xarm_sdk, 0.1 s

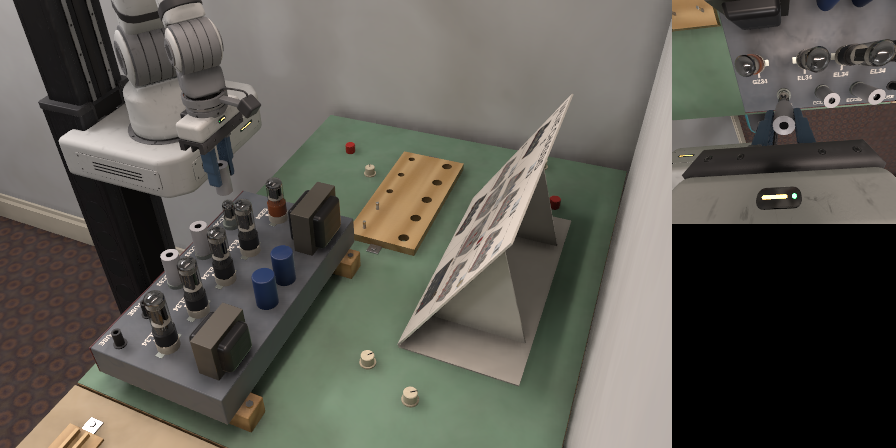R 321 -184 201, 1 0 -100, -1 -100 0, 27. Base. Camera 902 -896 795, -36 69 -62, 90 42 -6
arm.set_servo_cartesian([320.5, -184.3, 200.6, 179.9, -0.8, -0.7])
arm.set_gripper_position(206)
base.move(0.0, 0.0, 0.0)

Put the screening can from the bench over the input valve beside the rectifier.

arm.set_servo_cartesian([320.6, -184.4, 181.4, 180.0, -0.7, -0.7])
arm.set_gripper_position(0)
base.move(-0.2, 0.0, 0.0)
